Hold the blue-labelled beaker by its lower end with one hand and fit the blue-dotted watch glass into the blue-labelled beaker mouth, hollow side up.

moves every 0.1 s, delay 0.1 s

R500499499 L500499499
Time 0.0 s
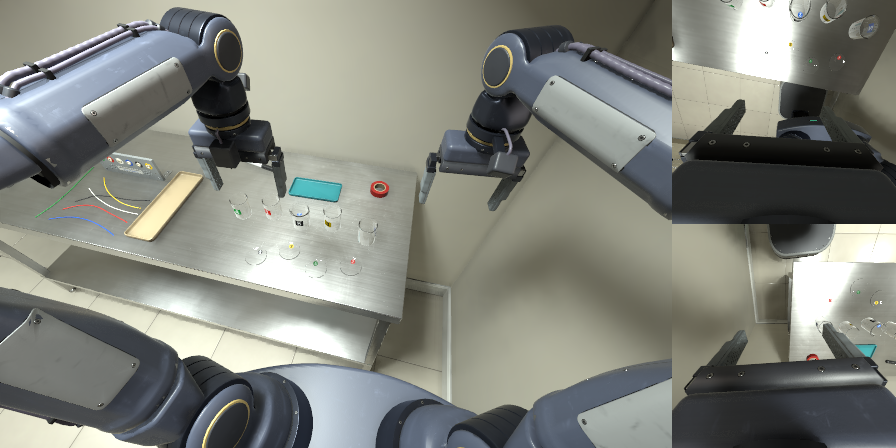C551 R554594337500600500401500515110e576535262 L461591343500600500599500485110e428535272

R499504504500503503500 L502502504500497499500
R497513513498507507500 L504507512499493499500
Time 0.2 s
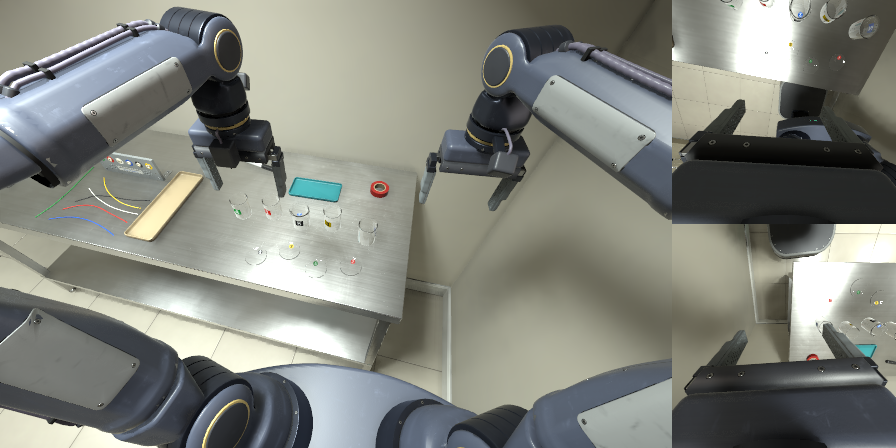C551 R554594337500600500401500515110e576535262 L461591344500600500599500485110e428535273

R495522522496512512500 L507513521498487498500
R493529529495517516462 L509517528498483497468
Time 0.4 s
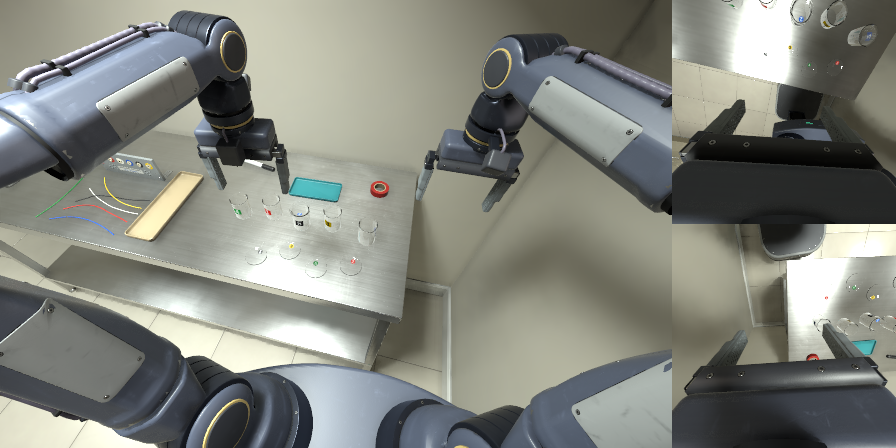C551 R554596340495600499402496520110e576536265 L462593346501600499599499490110e429535276

R491533531493519518500 L510520532498481497500
R490537532491520518500 L511523535498480497500
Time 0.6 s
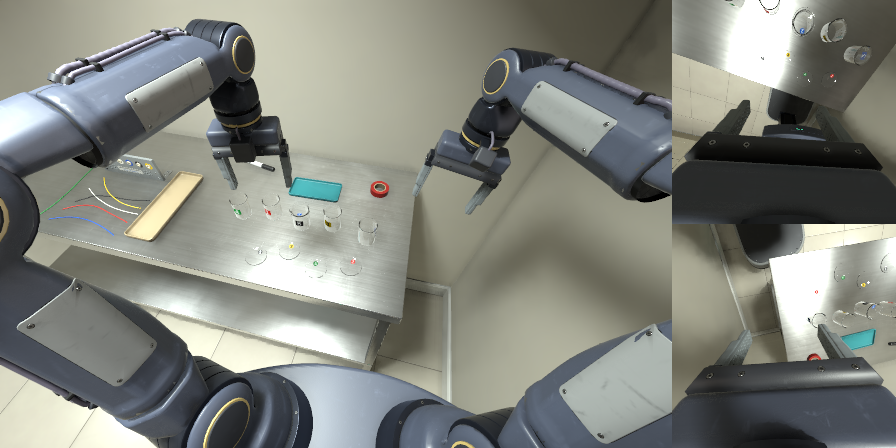C551 R551604348480598495408483536089e575538271 L464598354504600497600496506089e431536281

R490539532490519518500 L511526536497480497500
R490541532489519518500 L511528536497480497500
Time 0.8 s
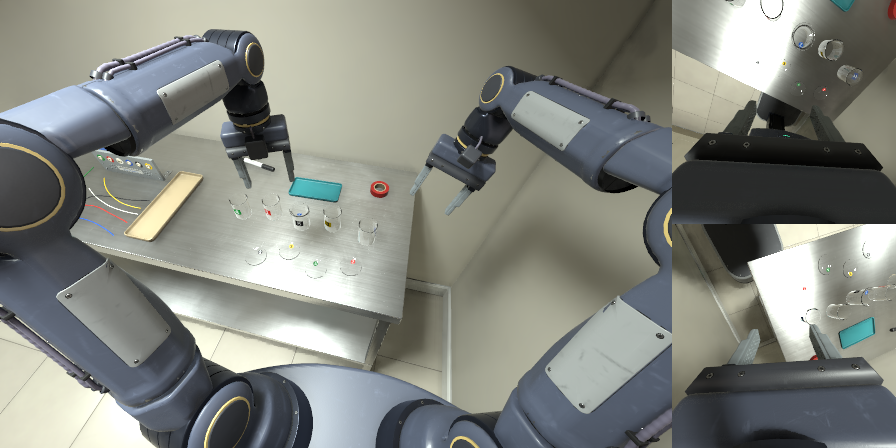C551 R549612355466594492417474550072e576541280 L467603362506600496598495521078e435537289

R489542529488518518500 L510530533497480497500
R488544526486518517500 L510532531497480497500
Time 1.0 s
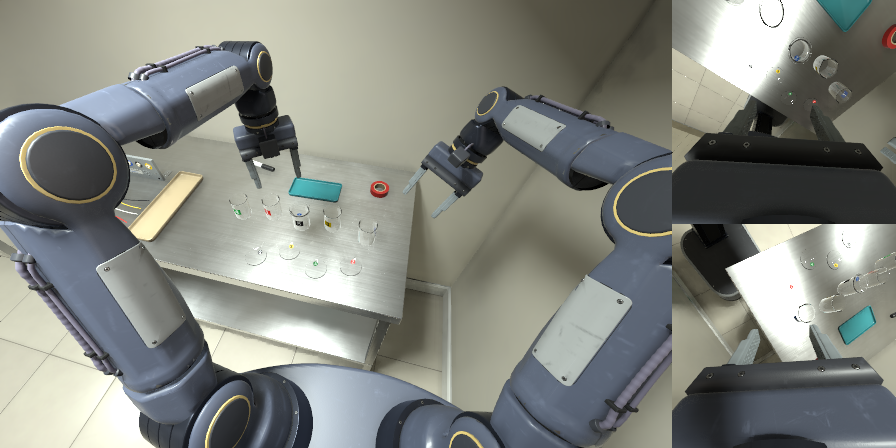C551 R548619360456589490426470560072e577547290 L468608367508599494594494532078e438540297

R488544522485517517500 L509533527496480497500
R487544519484515517500 L508534523496480497500
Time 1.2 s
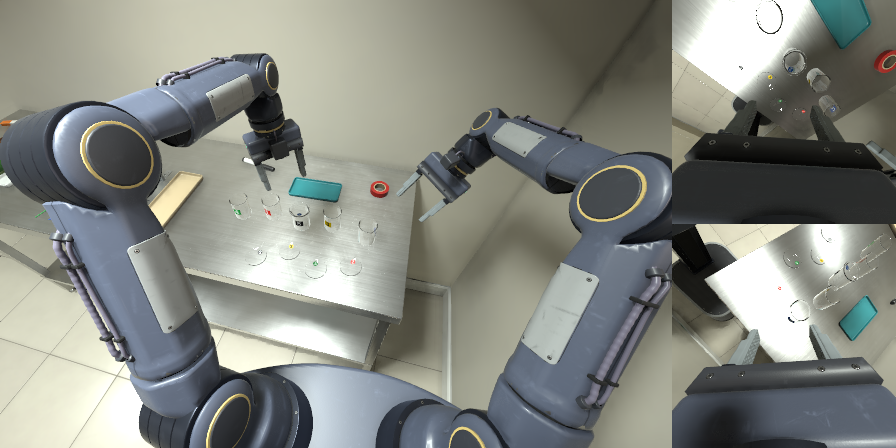C551 R544631367441579487442469575072e579554299 L471617376512599493586493550078e441543304

R488540513483514517500 L507531518496481498500
R488537508482514517500 L504529513496481498500
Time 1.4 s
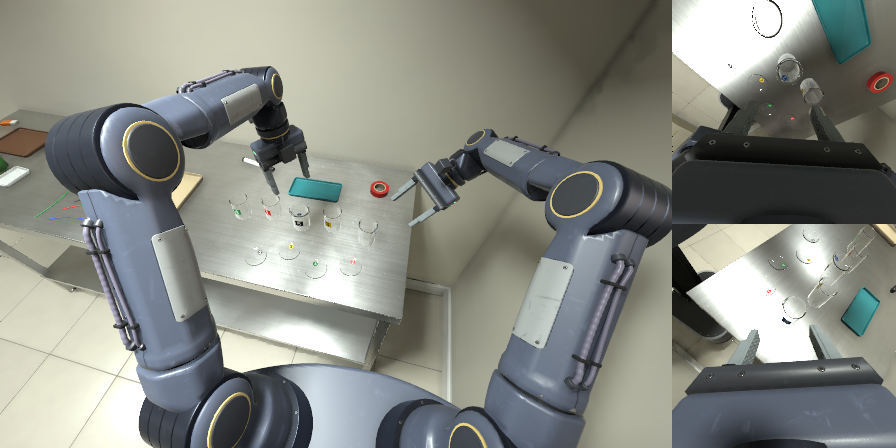C551 R542641371430570485454472585072e581564307 L473624381515598491578494562078e444547310

R490531505481513516500 L503526507495480498500
R491525502480511516500 L502523504495480498500
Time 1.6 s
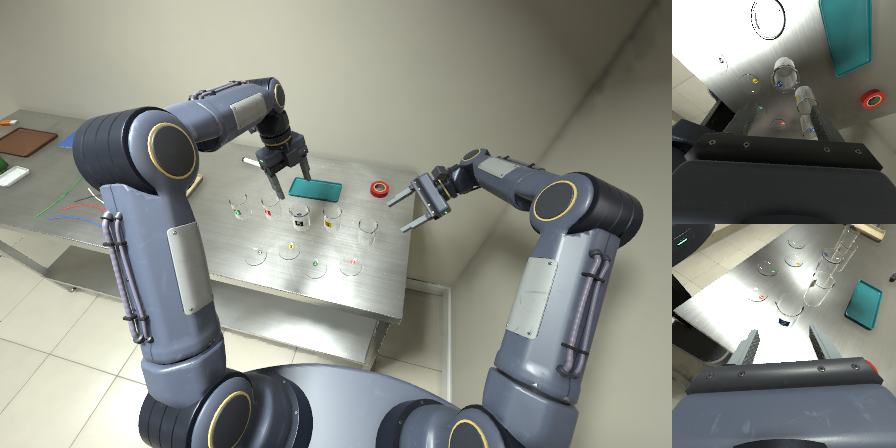C551 R539649373420558484467480592072e583573312 L474630383518598490568495573078e445550315

R492519500482509514500 L502519502495483498500
R494516499485506511500 L501515500496487499500
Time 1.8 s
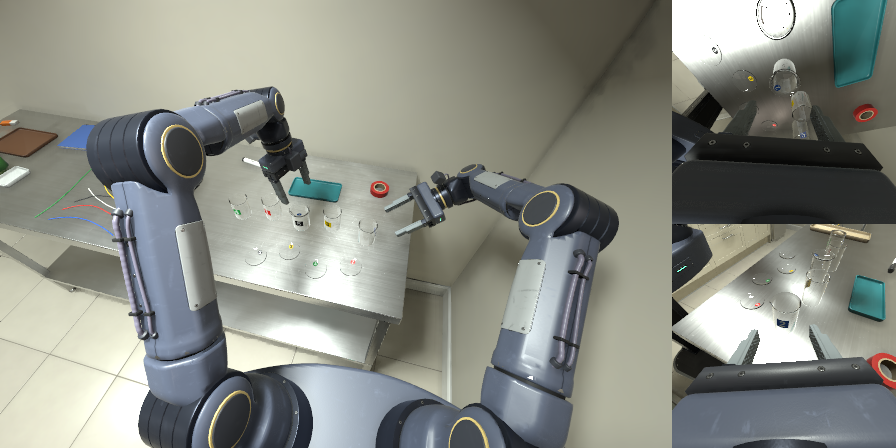C551 R538654373413545482476491597072e586582316 L474635384521597489557498582078e446553317

R496509499491503507500 L500508499498492500500
L500503499499496500500
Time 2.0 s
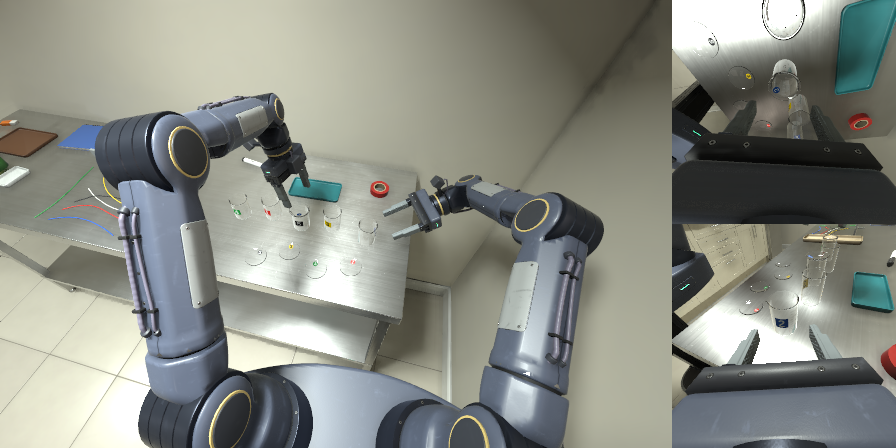C551 R537657373409537481480499598072e587589318 L474638384522597488549500587078e446554319

hold
R500499499
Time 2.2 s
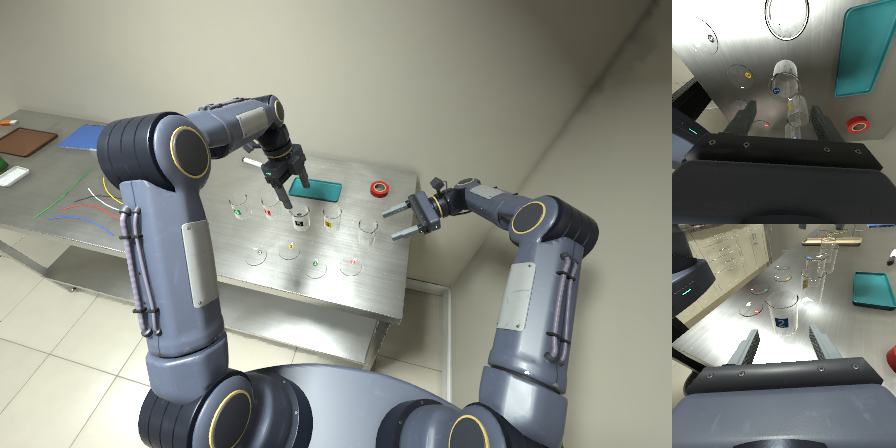C551 R536657373408536481480500598072e587592319 L475639384522597487548500588078e446554319

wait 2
L500499498
R500499498
L500498498
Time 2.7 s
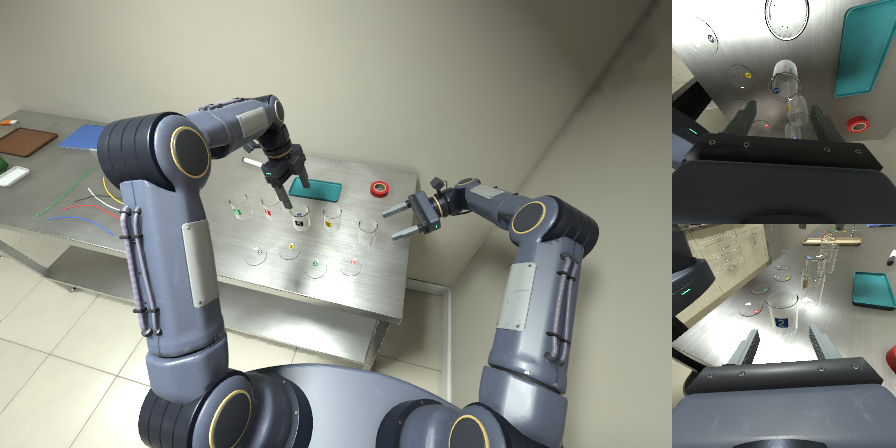C551 R536657373409536481480500598072e587592319 L475639384522597487548500588078e446554319

hold
hold
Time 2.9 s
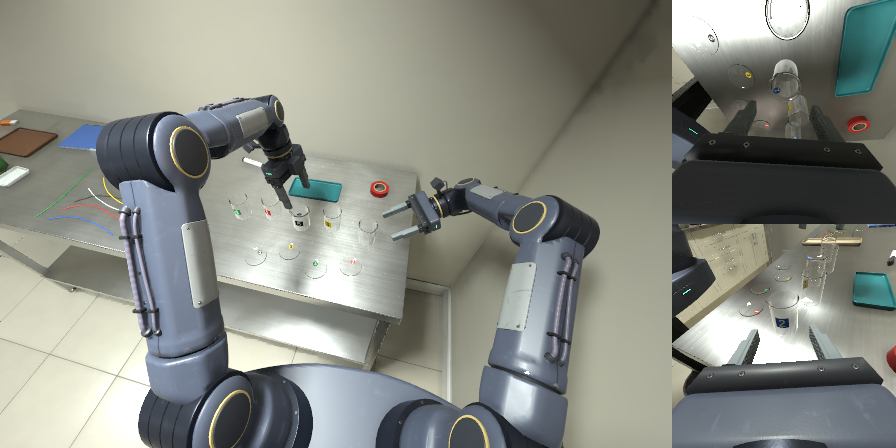C551 R536657373409536481480500598072e587591319 L475638384522597487548500588078e446554319

R498500499 L499501499
R493506498 L499508499
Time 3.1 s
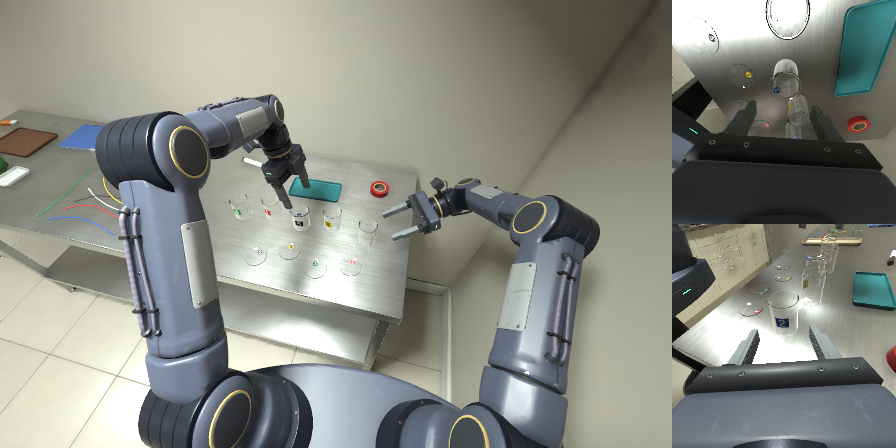C551 R536657373409536481480500598072e587591319 L475638384522597487548500588078e446554319

R488513497 L499515500
R482517495 L499520500500500499500
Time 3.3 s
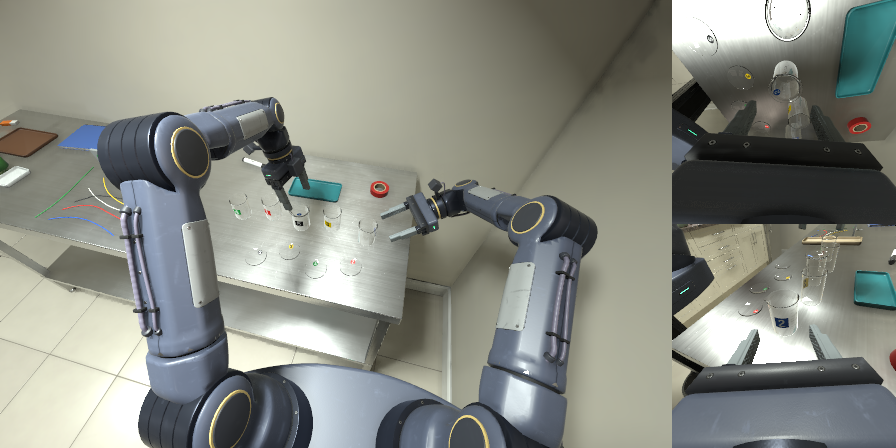C551 R535659373409536481480500598072e587592320 L474641384522597488548500588078e446554320

R477516494500501500500 L499521500
R476511494 L499518499
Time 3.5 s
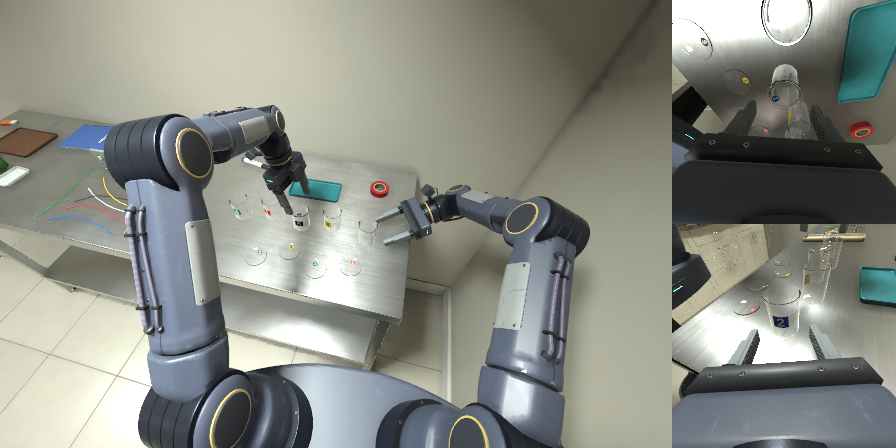C551 R532662372409536481480500598072e586593320 L474644384523597487548500588078e446556321

R477507494 L500515499
R482503496 L500511499
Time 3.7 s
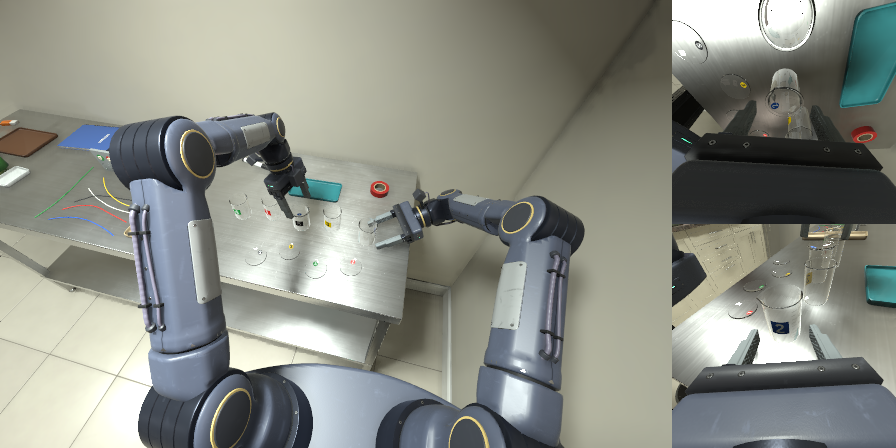C551 R525665371408536482481500598072e584594321 L474649384523596487548500588078e446557322

R486500496 L500508499
R492499497 L500504499
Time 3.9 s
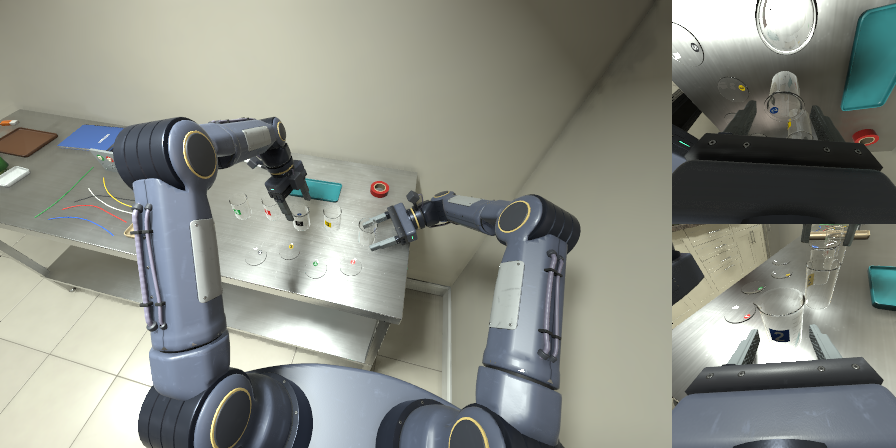C551 R522666371408536482481500598072e583594322 L474651385523596487548500588078e446558323

L500501499
hold
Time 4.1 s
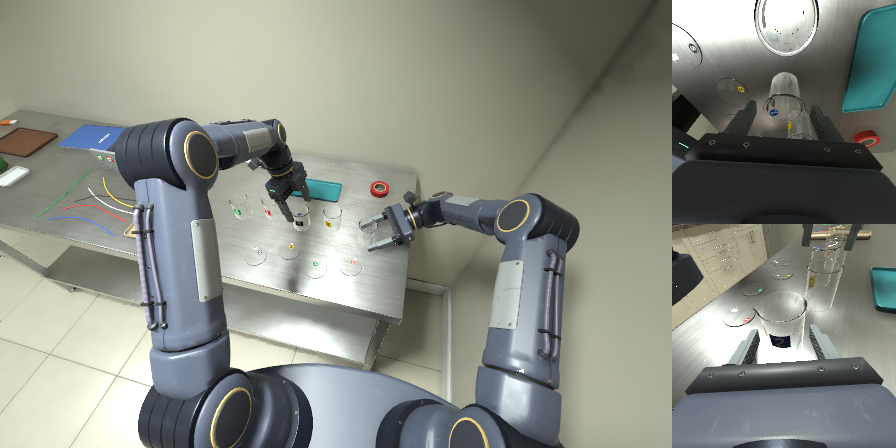C551 R520666370408536482481500598072e582593322 L474652385523596487548500588078e447559324

R501499499500500500474 L500499499500500500478
hold
hold
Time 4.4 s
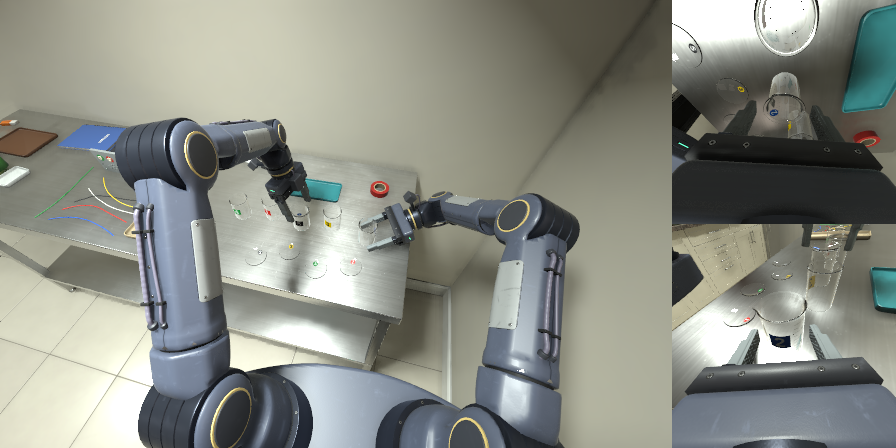C551 R520666370408536482481500598072e582593322 L474652385523596487548500588078e447559324

hold
hold
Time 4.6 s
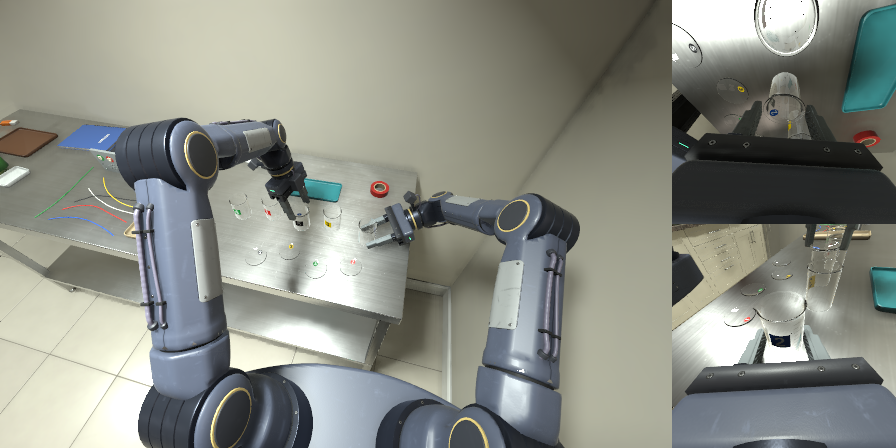C551 R520666370408536482481500598050e582593322 L474652385523596487548500588059e447559324

hold
hold
R499500499500500500496
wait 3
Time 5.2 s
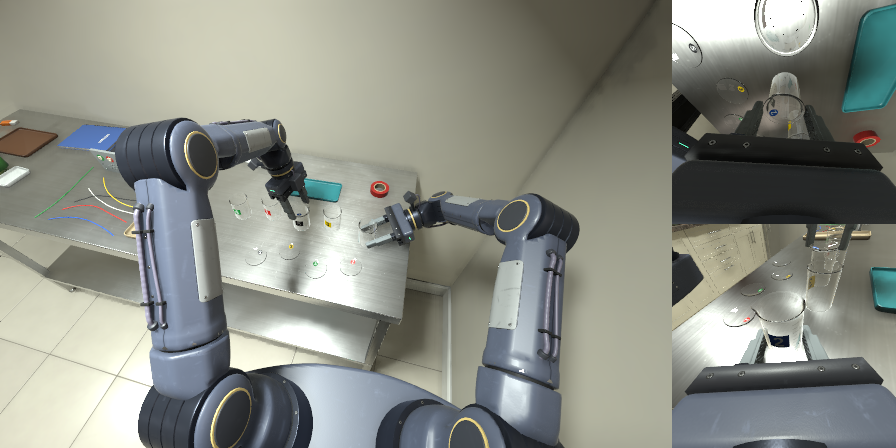C551 R520666370408536482481500598049e582593322 L474652385523596487548500588059e447559324

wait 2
L500490499
L502480498
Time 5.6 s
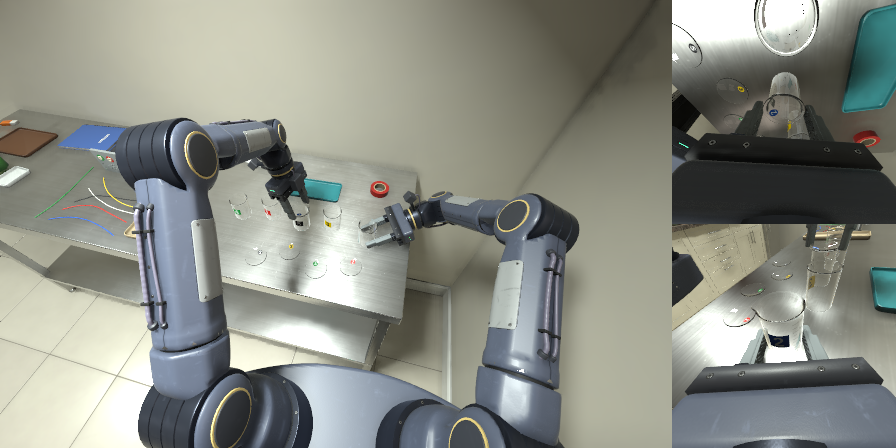C551 R520666370408536482481500598049e582593322 L474652385523596487548500588059e447559324

L510472496
L521472493
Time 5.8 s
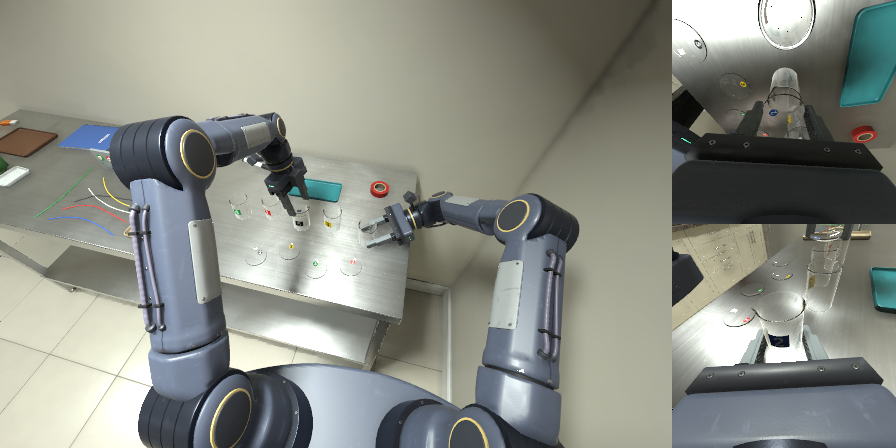C551 R520666370408536482481500598049e582593322 L475647384523596487548500588059e447557322

L536480489
L547491486
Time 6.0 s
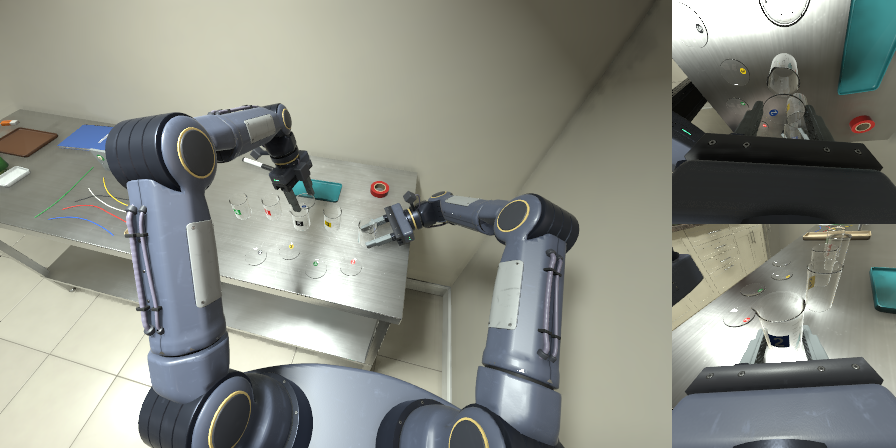C551 R520666370408536482481500598049e582593322 L481641383523596488548500588059e448555320

L550498484
L551499484
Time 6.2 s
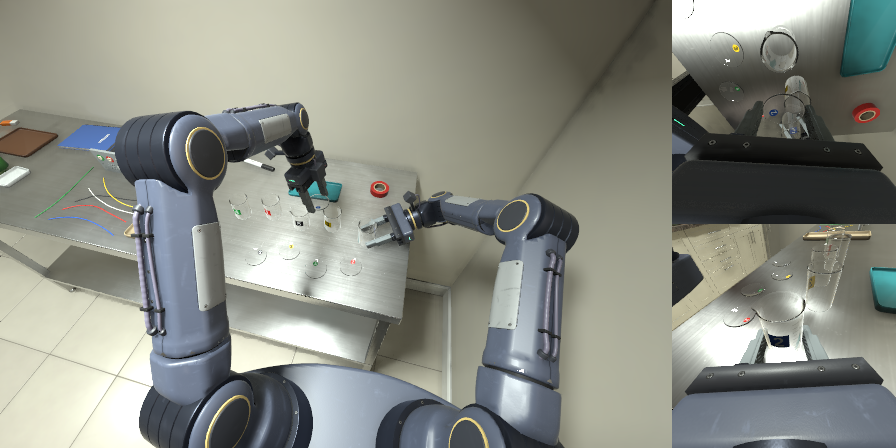C551 R520666370408536482481500598049e582593322 L488640381523596487548500588059e452553319

L550500485
L548500485
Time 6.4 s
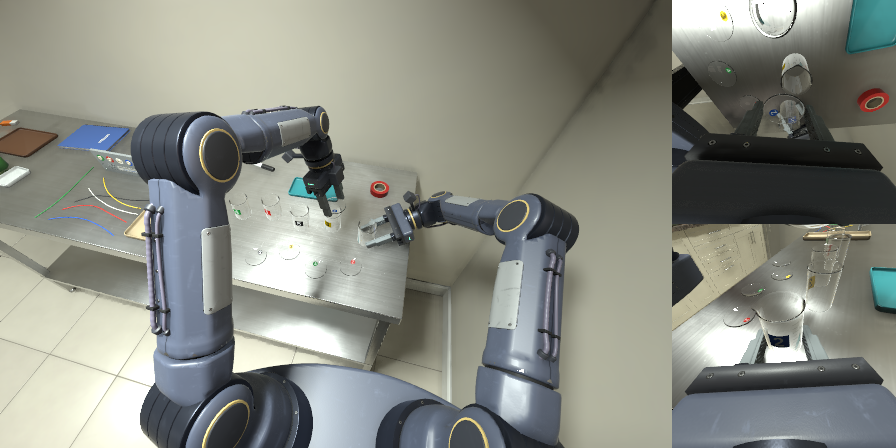C551 R520666370408536482481500598049e582593322 L502640377523596487548500588059e457553318

L542501487
L535505489
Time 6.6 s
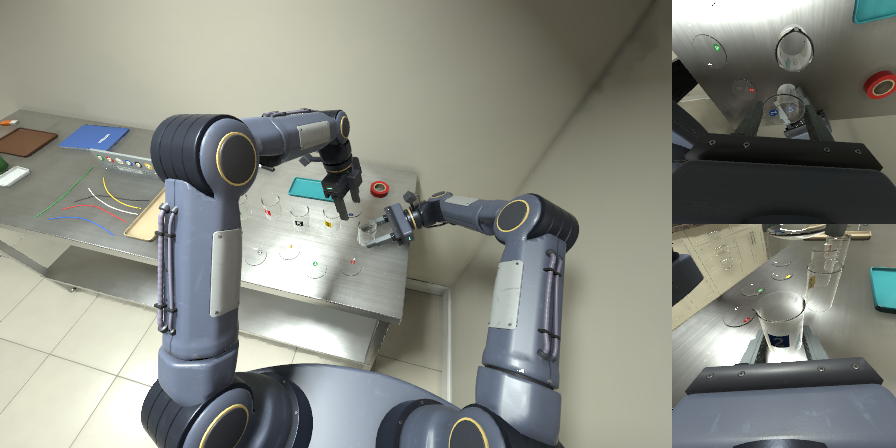C551 R520666370408536482481500598049e582593322 L512641374523596487548500588059e462553318

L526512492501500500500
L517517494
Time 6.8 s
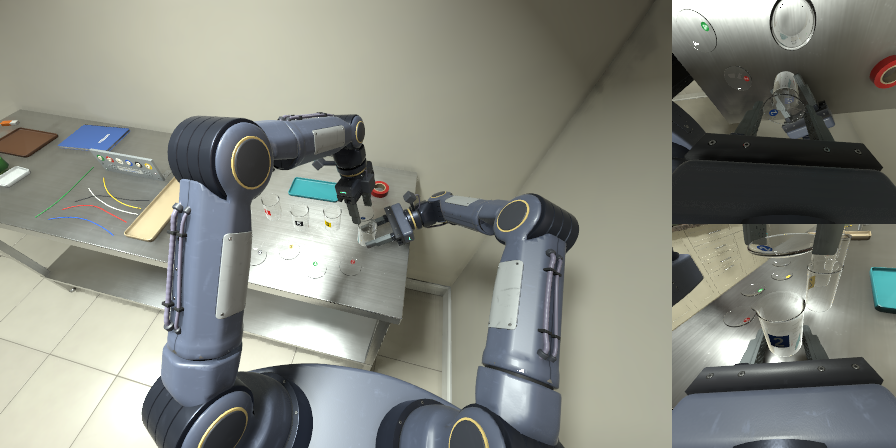C551 R520666370408536482481500598049e582593322 L518642372523597487548500588059e466554318

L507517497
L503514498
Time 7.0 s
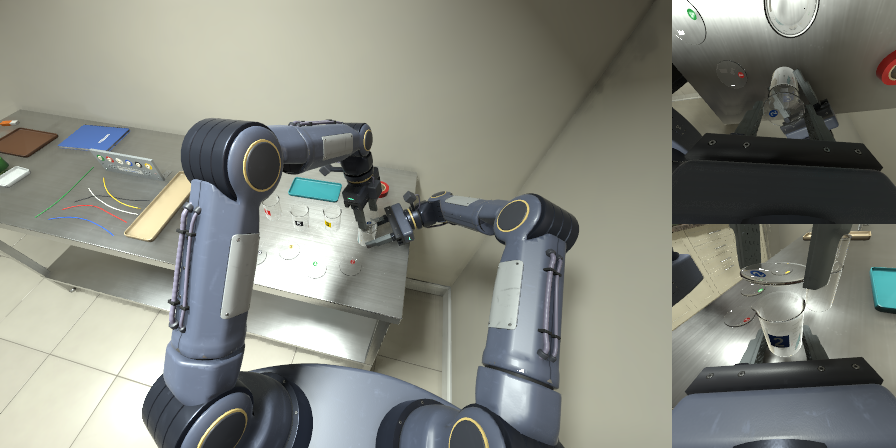C551 R520666370408536482481500598049e582593322 L522646371523597488548500588059e469555318

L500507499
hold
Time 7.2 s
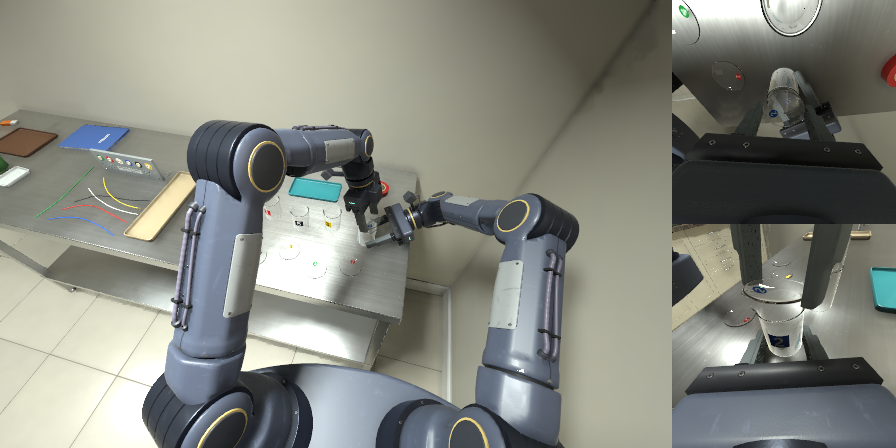C551 R520666370408536482481500598049e582593322 L523649371523597488548500588059e470556319

hold
hold
L499501499501500503500
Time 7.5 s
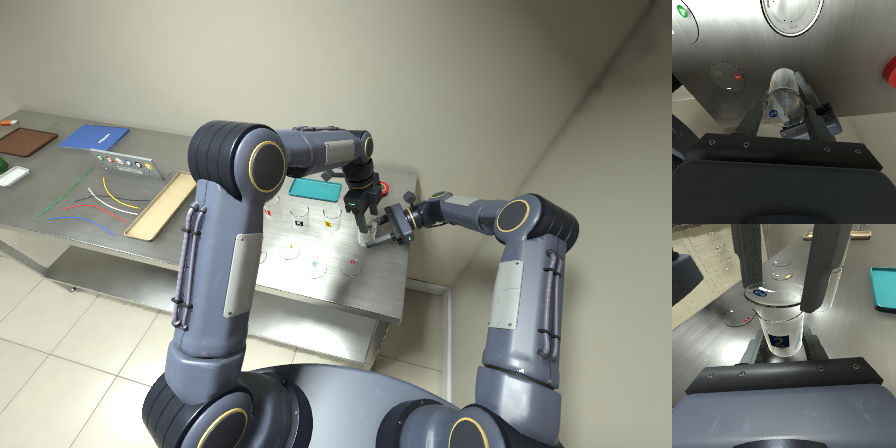C551 R520666370408536482481500598049e582593322 L523649371523597488548500588059e470557320

L498503500504500507500
L498505500506501509500
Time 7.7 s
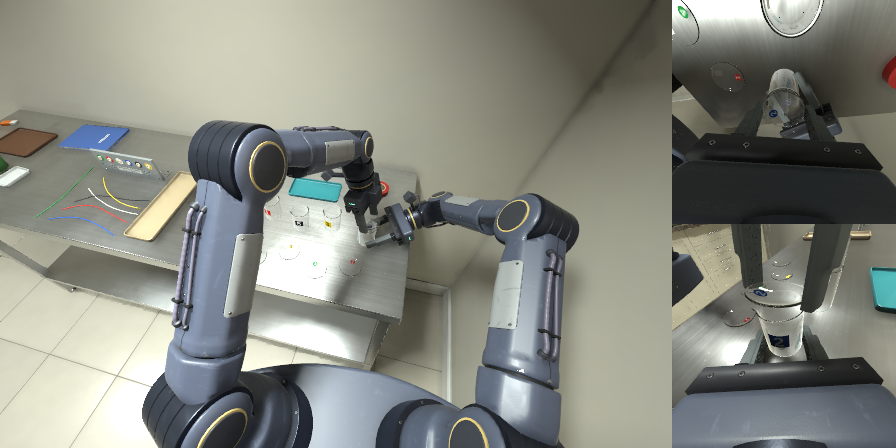C551 R520666370408536482481500598049e582593322 L523649371522597488548500588059e471557319

L499505499506500510500
L499505499504500509500
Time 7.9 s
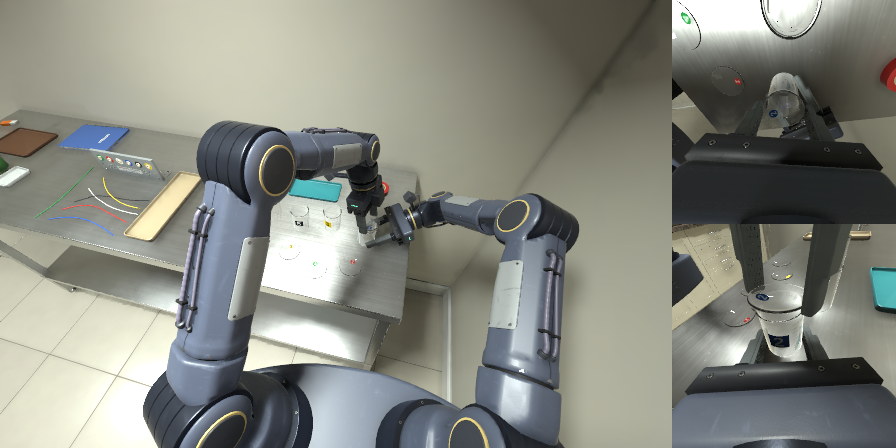C551 R520666370408536482481500598049e582593322 L522651371515599493548499588059e474556318

L499503499502500505500
L499502499
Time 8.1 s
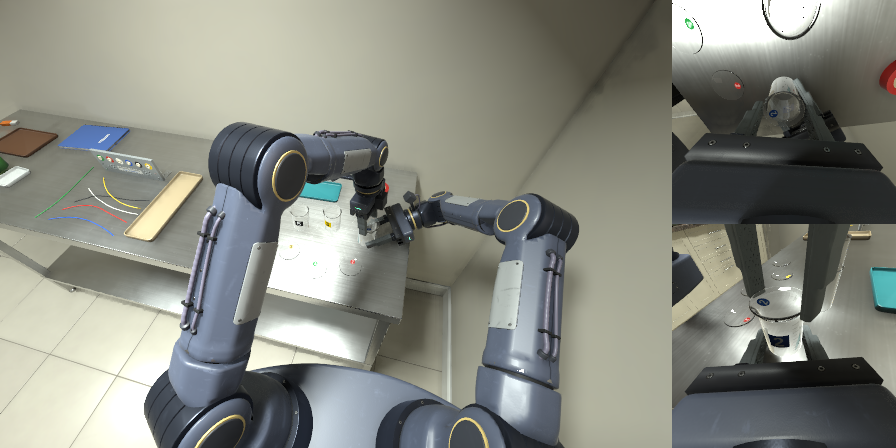C551 R520666370408536482481500598049e582593322 L522652371508600496548500588059e478556316

L499502499
R499499499 L499499499
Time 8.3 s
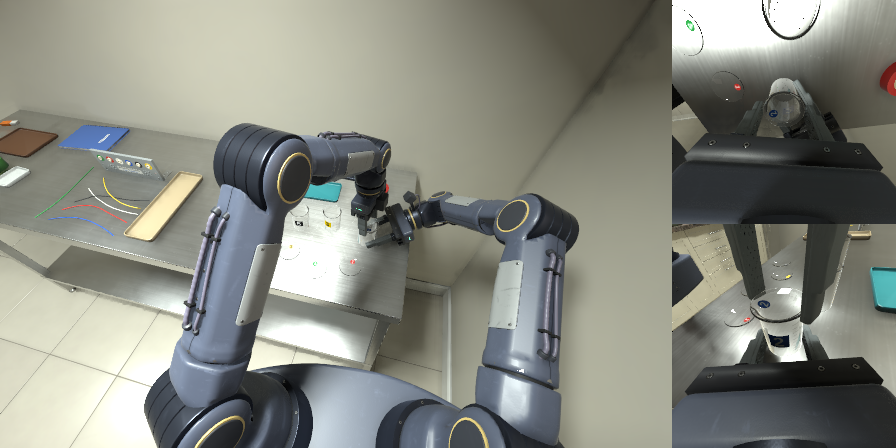C551 R520666370408536482481500598049e582593322 L522652371507600496548500588059e478556316

hold
hold
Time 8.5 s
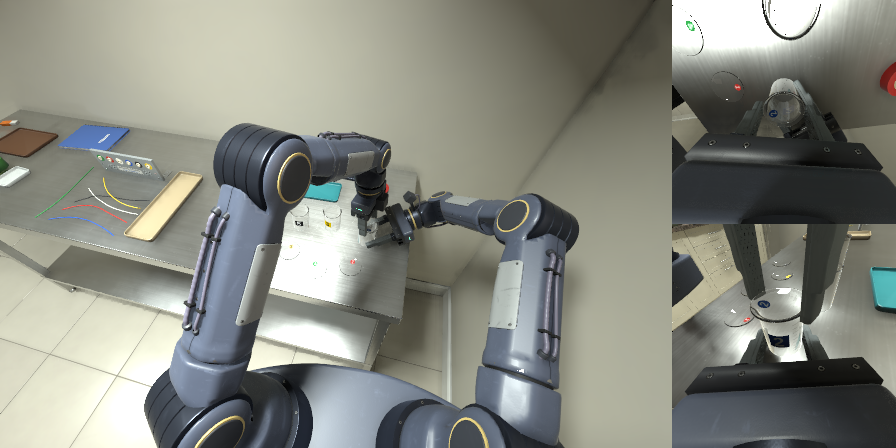C551 R520666370408536482481500598049e582593322 L522652371507600496548500588059e478556316

hold
hold
hold
L499499499500500500515
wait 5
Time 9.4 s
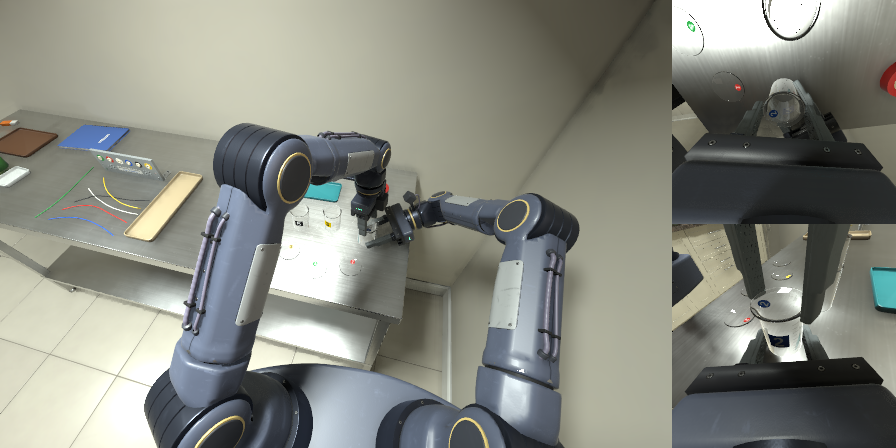C551 R520666370408536482481500598049e582593322 L522652371506600496548500588059e478556316

hold
hold
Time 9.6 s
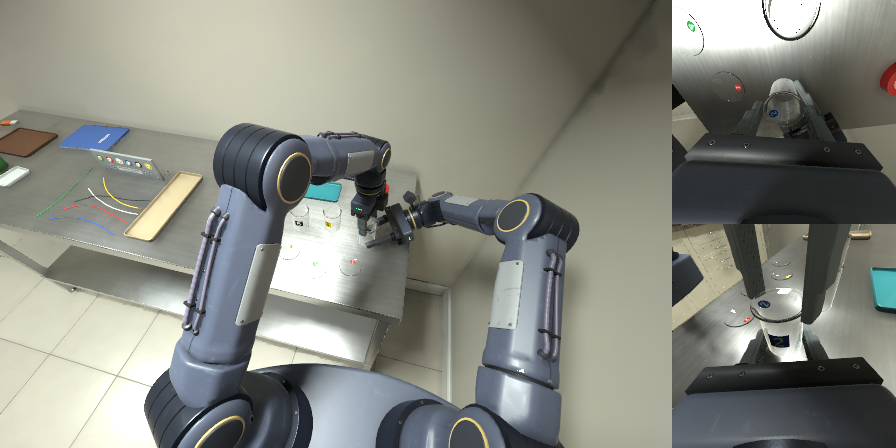C551 R520666370408536482481500598049e582593322 L522652371506600496548500588067e478556316

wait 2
R500499499500500500523 L500498499
L500493499
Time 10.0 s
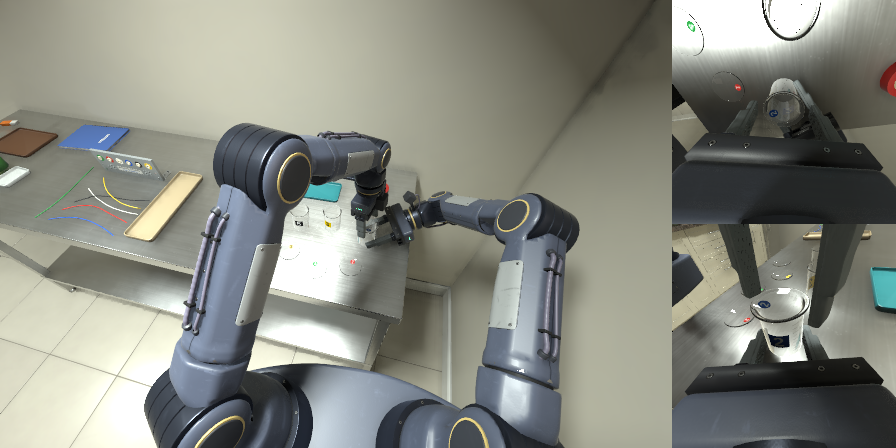C551 R520666370408536482481500598049e582593322 L522652371506600496548500588074e478556316

L499487499
L498481498
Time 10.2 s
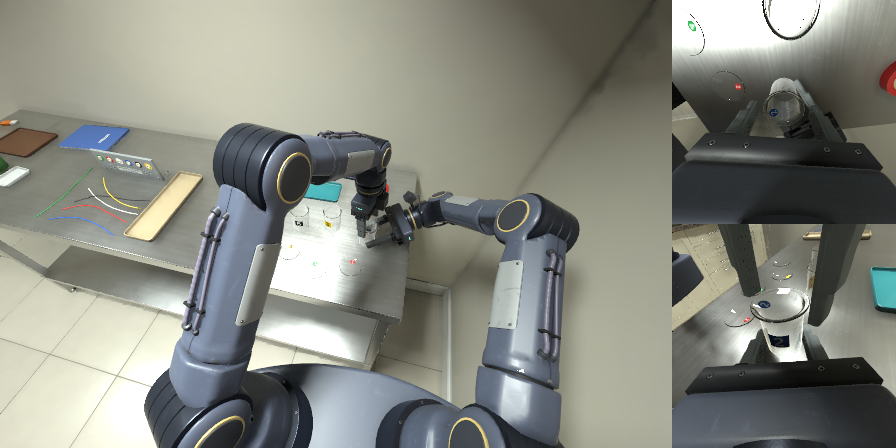C551 R520666370408536482481500598049e582593322 L522651371506600496548500588074e478556316

L498476497
L497471495
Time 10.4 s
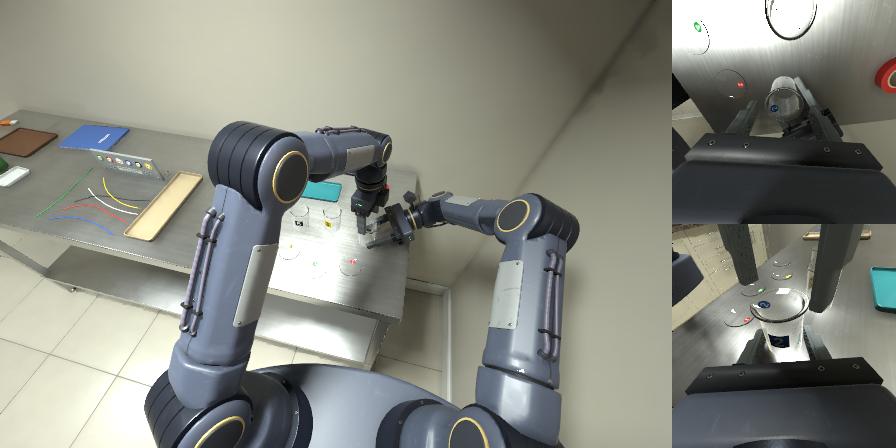C551 R520666370408536482481500598055e582593322 L522649371507600496548500588074e477554314

R501499500 L495469493
R507498501 L494470491
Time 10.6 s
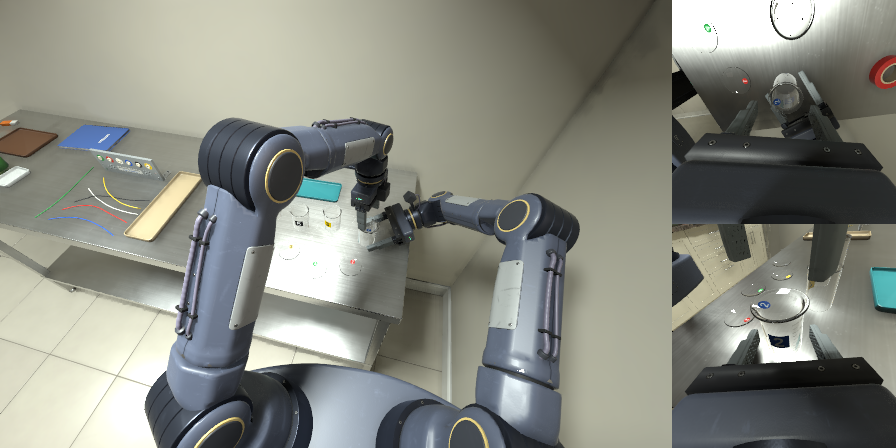C551 R520666370408536482481500598072e582593322 L522642370506600496548500588074e476552312

R515496502 L494474490
R523491504 L494478490
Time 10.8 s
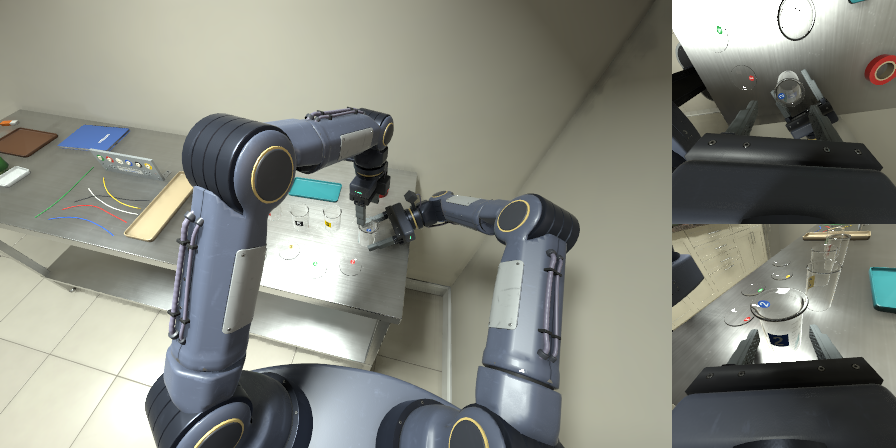C551 R521665370408536482481500598072e583593322 L520635368507600496548500588074e474549310

R528488505 L494480490
R528486505 L495483491
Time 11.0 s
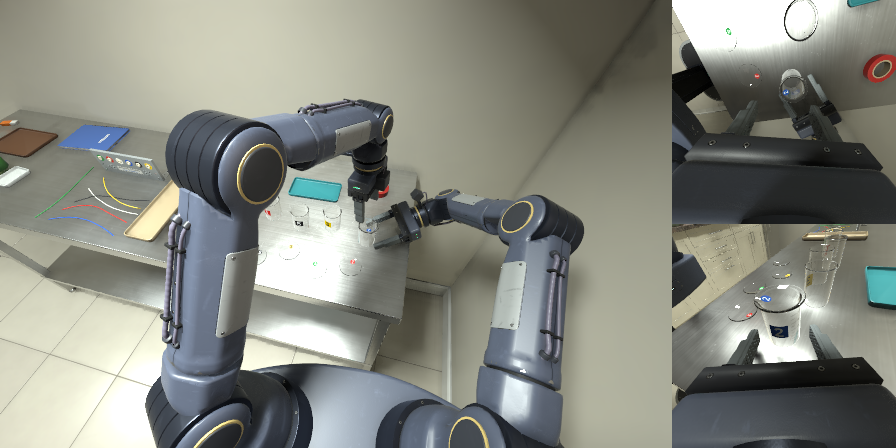C551 R525665371408536482481500598072e584593321 L519631367507600496548500588074e472547307

R526484504 L495487492
R521483503 L497493495
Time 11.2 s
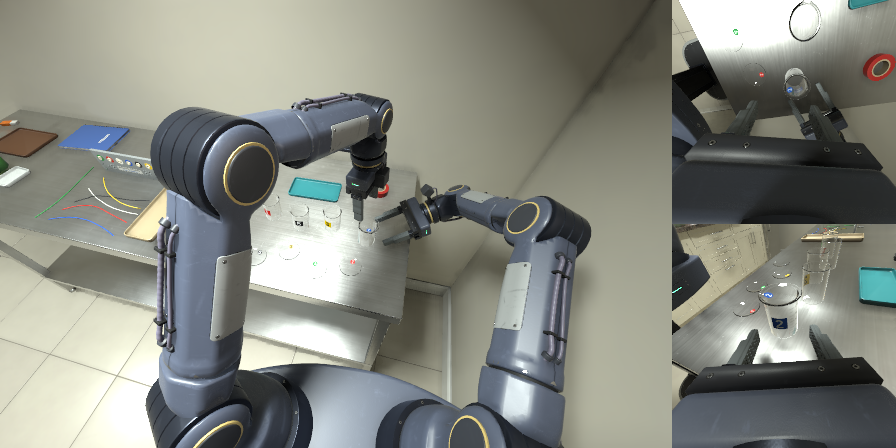C551 R532661373408536482481500598072e586593320 L518627364507600496548500588074e470545305

R516486502
R508492501
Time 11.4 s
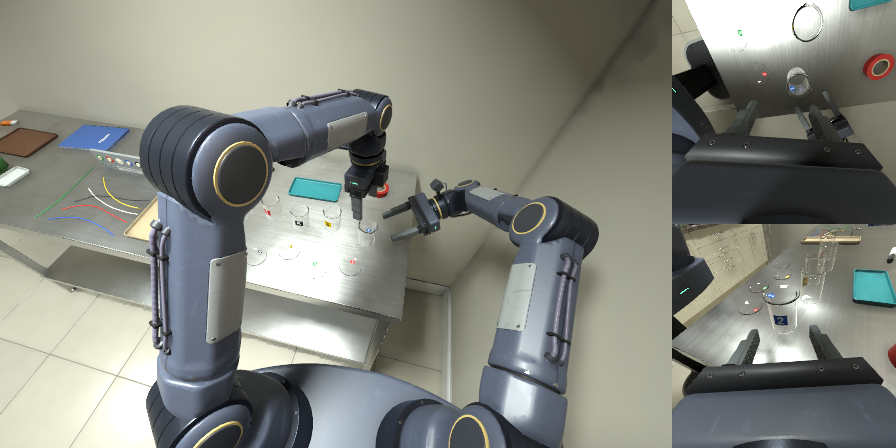C551 R537658374408536482481500598072e588592319 L518625363507600496548500588074e469544304

hold
hold
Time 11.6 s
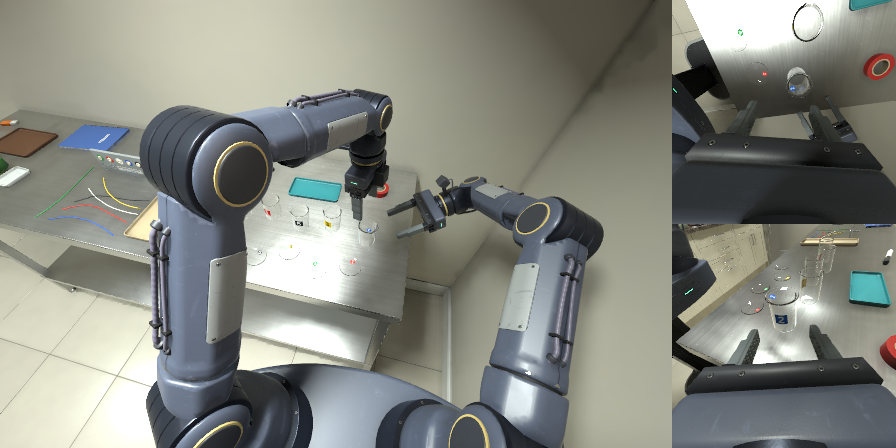C551 R540656374408536482481500598072e588592319 L518625363506600496548500588074e469544304

L499499499
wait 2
L498499499
hold
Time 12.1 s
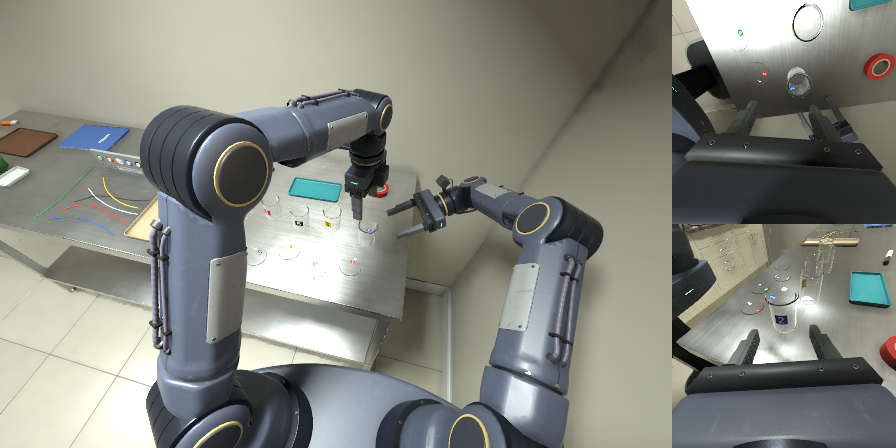C551 R540656374408536482481500598072e588592319 L518625363506600496548500588074e470544304

hold
R499499500
